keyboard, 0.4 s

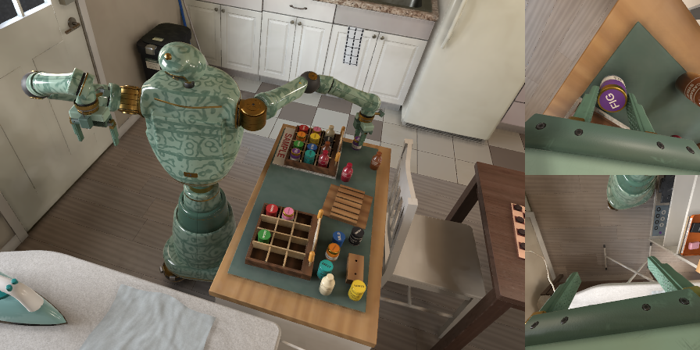R -497 812 956, 0 100 0, 99 0 -11, 110. L 528 1081 1364, 0 100 1, 17 1 -99, 44. Base. Camera 1149, 5 70 71, 100 -6 0

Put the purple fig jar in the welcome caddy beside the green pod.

L> d5 r40 s62 e18 x4
